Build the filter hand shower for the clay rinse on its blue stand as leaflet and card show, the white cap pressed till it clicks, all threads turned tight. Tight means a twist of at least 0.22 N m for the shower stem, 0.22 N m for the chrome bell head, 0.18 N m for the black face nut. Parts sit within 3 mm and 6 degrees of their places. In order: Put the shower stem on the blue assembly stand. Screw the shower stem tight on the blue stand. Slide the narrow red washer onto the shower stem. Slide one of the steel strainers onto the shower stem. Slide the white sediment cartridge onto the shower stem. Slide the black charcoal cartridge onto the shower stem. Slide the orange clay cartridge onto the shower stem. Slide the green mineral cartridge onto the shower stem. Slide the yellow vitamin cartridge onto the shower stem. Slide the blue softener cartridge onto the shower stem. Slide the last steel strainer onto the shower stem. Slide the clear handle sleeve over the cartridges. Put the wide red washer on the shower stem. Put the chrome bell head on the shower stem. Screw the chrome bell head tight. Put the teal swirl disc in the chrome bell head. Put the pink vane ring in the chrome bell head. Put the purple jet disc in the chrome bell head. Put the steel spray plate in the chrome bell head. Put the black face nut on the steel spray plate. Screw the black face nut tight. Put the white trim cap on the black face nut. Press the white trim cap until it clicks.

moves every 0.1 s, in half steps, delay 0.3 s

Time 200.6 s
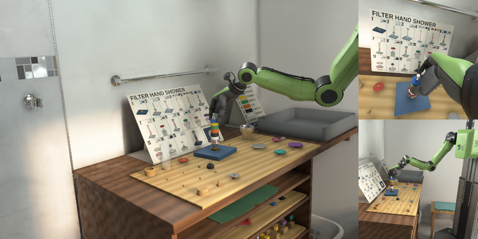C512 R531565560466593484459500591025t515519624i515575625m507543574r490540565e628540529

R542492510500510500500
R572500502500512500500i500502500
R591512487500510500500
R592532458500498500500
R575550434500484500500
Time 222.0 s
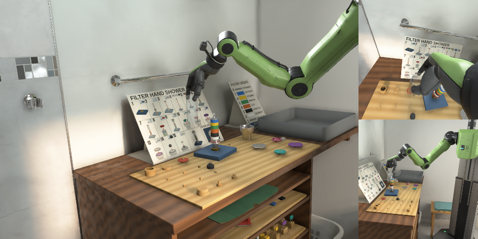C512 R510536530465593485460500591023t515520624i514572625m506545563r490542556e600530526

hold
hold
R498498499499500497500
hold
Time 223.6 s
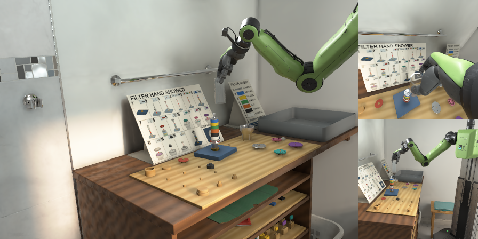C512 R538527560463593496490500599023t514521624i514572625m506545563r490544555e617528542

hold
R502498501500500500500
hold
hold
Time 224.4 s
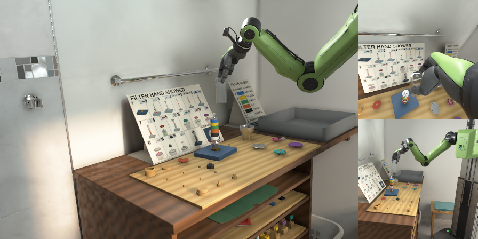C512 R538527560463593496490500599023t514520624i514572625m506545563r490544555e618528542

R503538504
R501532503
R500520500
hold
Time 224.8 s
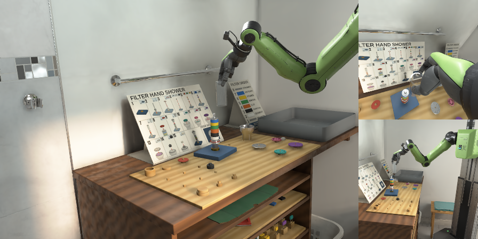C512 R539531561463593496490500599023t514520624i514572625m506545563r490544555e619529542

R501500498
hold
hold
hold
hold
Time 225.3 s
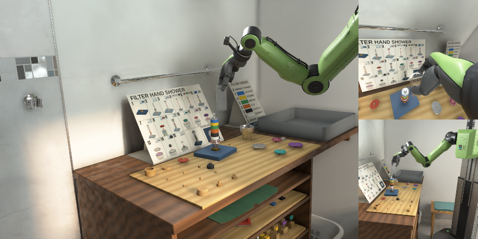C512 R539534561463593496489500599023t514520624i514572625m506545563r490544555e622530542

R486500497500494500500
R473500496500490500500
R466502492500488500500
R464504491500488500500
R474512494500490500500
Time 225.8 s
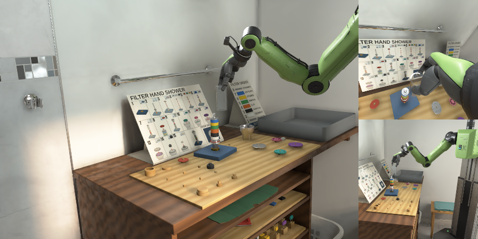C512 R538534561463593495488500599023t514520624i514572625m506545563r490544555e621530541

R486520497500494500500
R496528500500496500500t502515497
R500530500
R501526498501498503500
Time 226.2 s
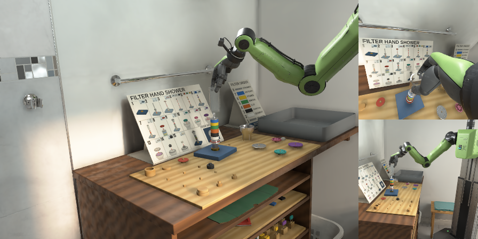C512 R532535560463593492481500598023t514520624i514572625m506545563r490544555e617530539

R501518498
R500508500500498500500
hold
hold
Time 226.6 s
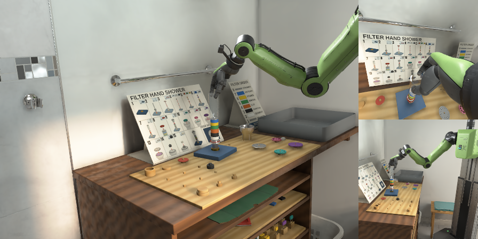C512 R531541560463593491478500598023t515520624i514572625m506545563r490544555e620532538

hold
R501516498
R501532498500496500500
R503550499
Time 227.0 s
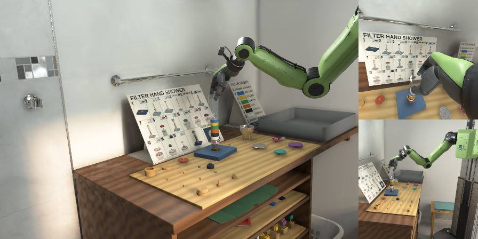C512 R531543560464593491477500597023t515520624i514572625m506545563r490544555e620533538

R499554502500494500500
R500556500500494500500
R500554500500494500500
R500550500500494500500
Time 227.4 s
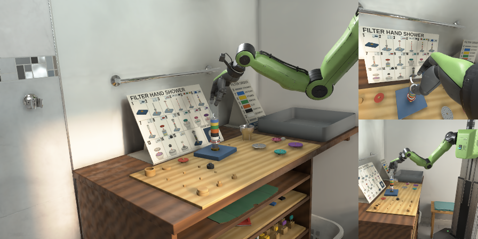C512 R531550560464593491475500597023t515521624i514572625m506545563r490544555e623534537

R500544500500494500500
R500532500
R500520500499498502500
R500508500
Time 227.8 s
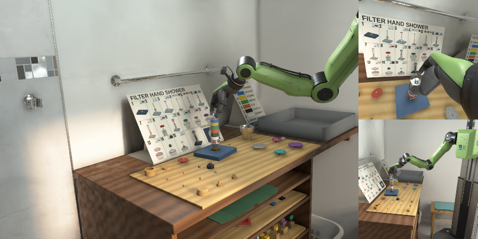C512 R531561560465593489470500596023t515521624i514572625m506545563r490544555e627537535

hold
R501500498
hold
hold
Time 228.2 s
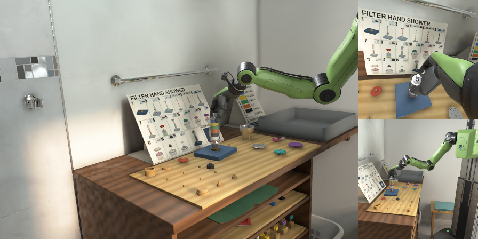C512 R531565560464593488469500595023t515521624i514572625m506545563r490544555e628538535

hold
Rt500507499i501492499
Rt501500500i500499500
Rt500498500i500501500
Rt500497500i500503500
Rt500497500i500504500
Rt500494500i500507500m500499503r500499502
Rt500496500i501505500m500499506r500499505
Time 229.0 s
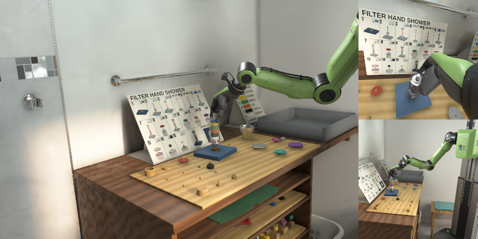C512 R531565559464593488469500595026t515519624i514574626m506545563r490544555e628538535

Rr500499506
Rm500500506r500499505
R500500500m500500505r500499505
Rm500499505r500498504
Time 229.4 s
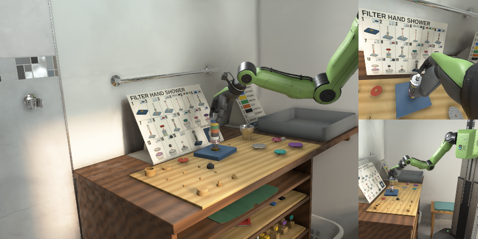C512 R531565559464593488469500595033t515514624i514580626m506544566r490543557e628538535

hold
Rr500499502
hold
hold
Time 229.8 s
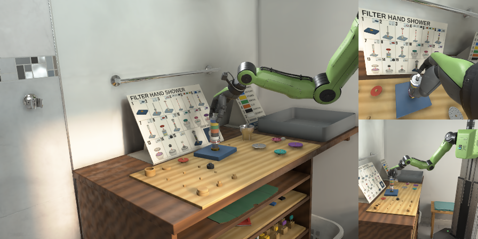C512 R531565559464593488469500595034t515513624i515580626m506544573r490541565e628538535

R495482497t500498500i500502500
R485466490500498500500
R457462474500488500500
R431472459501478498500
R412492448500470500500
R407512443500470500500
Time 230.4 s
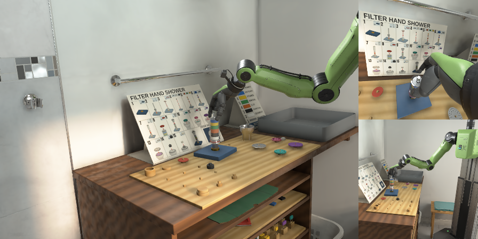C512 R530562559464593488469500595034t515513624i515581626m506543574r490540566e626537534

R411530445500470500500
R419540451500474500500
R436548462499480502500
R455548474501486503500
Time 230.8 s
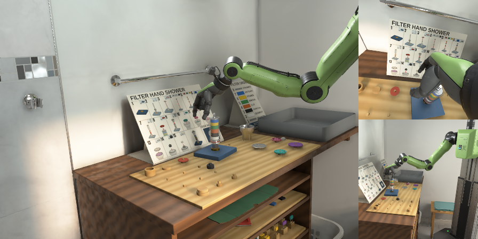C512 R515559550467593483454500589036t515512624i515582626m506543574r490540566e612535526

R474542485501490503500
R487532494
R498520499
R502508501500500500500
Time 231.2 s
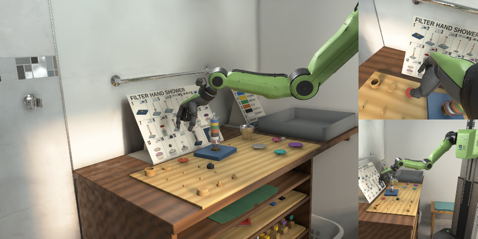C512 R500567541471593477440501580036t515512624i515582626m506543574r490540566e602530518

hold
hold
hold
hold
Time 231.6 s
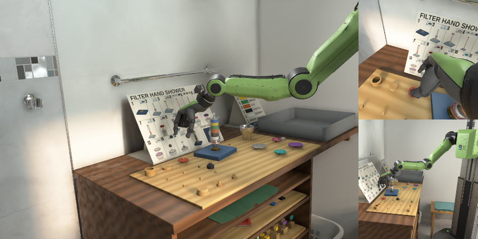C512 R498573539471593476437500578036t515512624i515582626m506543574r490540566e601530517

R500504500
R500516500e500518500
R501534498e500536500
R501550498e500546500
R498554499e498544499
R500550500e498544499
